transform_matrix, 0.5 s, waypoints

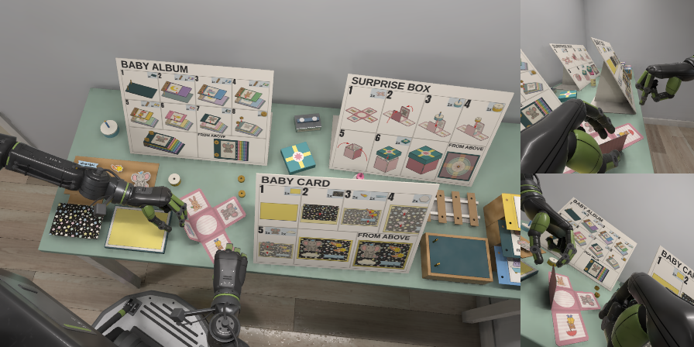R 384 -155 94, 41 30 -86, 77 39 50, 0, tips 22 44 80, 17 48 125, 6 44 75, -10 40 66, -22 38 59. L 383 4 89, -18 -65 -74, -78 55 -29, 24, tips 15 -27 124, 23 -66 125, 6 -66 125, -10 -40 66, -21 -39 60. Base. Camera 220 -366 1147, 35 22 -91, 54 -84 0
right matrix: -0.490 0.771 0.407 0.384 0.869 0.392 0.302 -0.155 0.073 0.502 -0.862 0.094; gripper: 0.000; thumb: 0.022 0.044 0.080; index: 0.017 0.048 0.125; middle: 0.006 0.044 0.075; ring: -0.010 0.040 0.066; little: -0.022 0.038 0.059
left matrix: -0.598 -0.782 -0.178 0.383 -0.527 0.550 -0.648 0.004 0.604 -0.294 -0.741 0.089; gripper: 0.024; thumb: 0.015 -0.027 0.124; index: 0.023 -0.066 0.125; middle: 0.006 -0.066 0.125; ring: -0.010 -0.040 0.066; little: -0.021 -0.039 0.060
base: 0.000 0.000 0.000

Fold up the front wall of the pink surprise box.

right matrix: -0.490 0.771 0.408 0.384 0.869 0.392 0.303 -0.155 0.074 0.502 -0.862 0.094; middle: 0.006 0.044 0.076; ring: -0.010 0.040 0.067
left matrix: -0.598 -0.781 -0.176 0.380 -0.535 0.554 -0.638 0.007 0.596 -0.288 -0.750 0.117; index: 0.023 -0.067 0.125; little: -0.021 -0.040 0.059
